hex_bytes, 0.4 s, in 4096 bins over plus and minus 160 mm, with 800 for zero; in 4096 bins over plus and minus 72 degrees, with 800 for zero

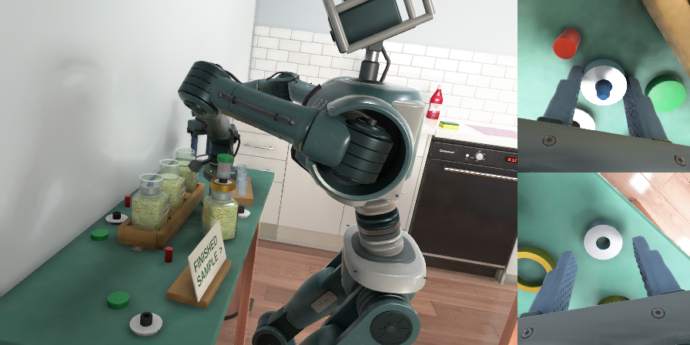R -164 437 1508, 0 100 0, 71 0 70, 55. L -64 466 1075, 0 100 0, -49 0 87, 40. Base. Camera 485, 4 31 95, 99 -11 0

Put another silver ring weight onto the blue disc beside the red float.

8008008008008008007F18008028088008008007FD800800800
